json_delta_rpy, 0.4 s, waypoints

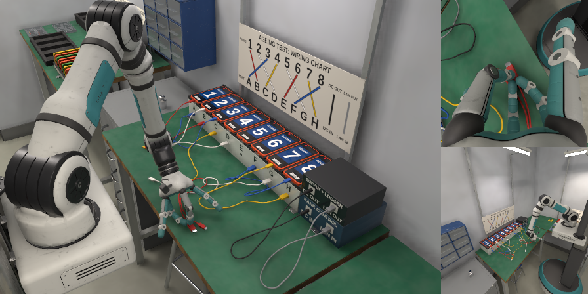R 390 131 15, 1 -64 -77, -2 77 -64, 6, tips 0 -12 144, 98 -32 142, 7 7 143, -9 6 143, -94 -30 143. Base. Camera 34 -646 861, 43 71 -57, 85 -52 -1

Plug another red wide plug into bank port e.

{"arm": {"position": {"x": -0.5, "y": -0.5, "z": -1.7}, "rotation": {"roll": -0.1, "pitch": 0.1, "yaw": 0.1}, "grip": 0.02, "thumb": {"thumb_x": 0.0, "thumb_y": 2.7, "thumb_z": -1.3}, "index": {"index_x": 2.2, "index_y": -0.4, "index_z": -1.3}, "middle": {"middle_x": -2.1, "middle_y": 0.9, "middle_z": 0.1}, "ring": {"ring_x": 3.0, "ring_y": 2.5, "ring_z": 0.4}, "little": {"little_x": 4.2, "little_y": 1.3, "little_z": 1.5}}, "base": {"forward": 0.0, "left": -0.1, "turn_left": 0.0}}
